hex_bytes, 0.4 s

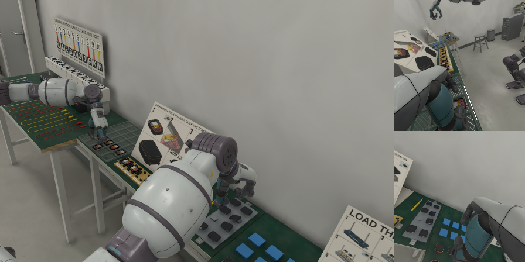R 151 590 654, -1 100 1, 84 0 55, 22, tips 24 29 133, 25 87 135, 8 55 93. L -457 828 1306, -18 97 -18, -72 0 69, 22, tips 24 -29 133, 25 -88 135, 9 -54 93. Base. Camera 868, 4 49 87, 100 -8 0

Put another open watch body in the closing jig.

800800800800800800D098008008008008008008008008007EB82785E7E980E83DCFC800800800800800800800800800800800800
